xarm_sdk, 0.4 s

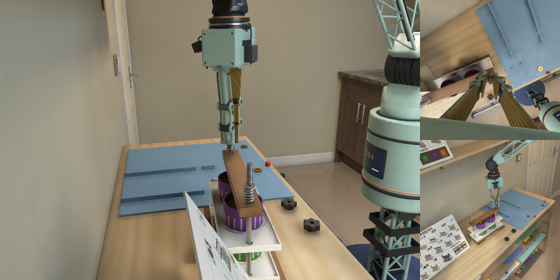R 778 336 236, 0 -1 -100, -59 -81 1, 18. Camera 957 1107 486, -16 -93 -32, -98 17 -3
arm.set_servo_cartesian([777.9, 336.4, 236.3, 179.4, -0.2, -36.0])
arm.set_gripper_position(88)

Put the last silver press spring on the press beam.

arm.set_servo_cartesian([777.6, 336.3, 225.6, 179.5, -0.3, -36.0])
arm.set_gripper_position(152)
